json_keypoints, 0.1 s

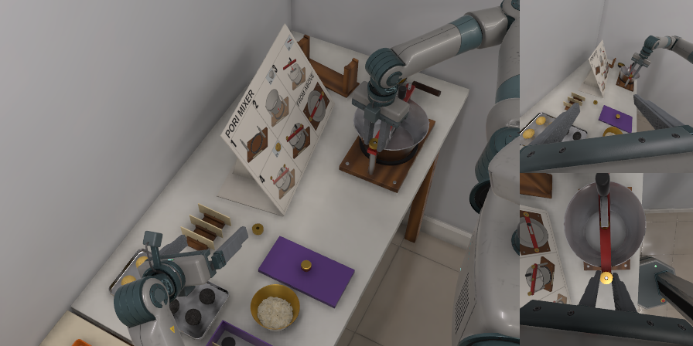R 343 -485 142, 1 -1 -100, -90 43 -2, 27. L 610 -14 334, -14 -84 -52, -92 -9 39, 128. Base. Camera 287 627 1448, 19 -58 -79, -97 -24 -5
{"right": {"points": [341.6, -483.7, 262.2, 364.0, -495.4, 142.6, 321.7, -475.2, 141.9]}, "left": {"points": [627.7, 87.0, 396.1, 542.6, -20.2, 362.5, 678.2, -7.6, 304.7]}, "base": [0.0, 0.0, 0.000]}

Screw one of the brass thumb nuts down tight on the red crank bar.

{"right": {"points": [341.8, -481.6, 262.1, 347.7, -493.2, 142.4, 338.2, -475.6, 141.9]}, "left": {"points": [627.8, 87.3, 395.9, 542.6, -20.0, 362.5, 678.2, -7.4, 304.4]}, "base": [0.2, 0.1, 0.000]}
